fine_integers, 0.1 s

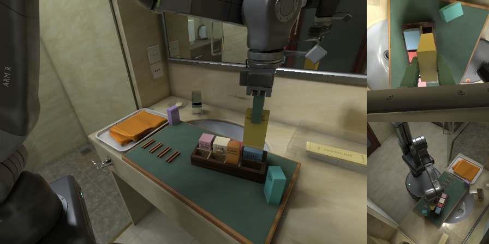R 607 -231 231, 0 0 -100, -88 -47 0, 26. Camera 252 -449 463, 46 72 -52, 80 -59 -10
60705,-23113,23138,-26943,16116,-34,2638

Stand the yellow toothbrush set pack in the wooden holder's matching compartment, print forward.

60750,-23082,22065,-26952,16095,-35,2389
